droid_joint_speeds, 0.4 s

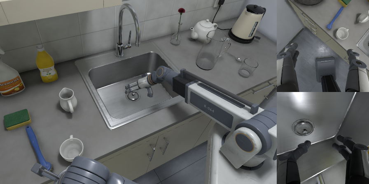R joints 43 70 72 34 -42 -109, 539 -501 120, 62 -6 -78, 56 74 38, 63, tips 0 -41 146, 12 45 147, -12 33 147. L joints 0 113 15 7 -89 85, 549 142 432, 40 -12 -91, -12 -99 8, 126, tips 0 75 145, 12 -74 147, -12 -74 147. Torso joints 715. Camera 372 257 1003, 11 -64 -76, -96 -28 9

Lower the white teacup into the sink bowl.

[-0.49, 0.24, -0.110, -0.85, -0.01, 2.18, 0.14, 0.000, -0.028, 0.001, 0.000, 0.013, -0.001, 0.000, 0.035, 0.000, 0.14, -0.05, 0.023, -0.24, -0.08, 0.17, 0.00, 0.000, 0.000, 0.000, 0.000, 0.000, 0.000, 0.000, 0.000, 0.000, 0.000]
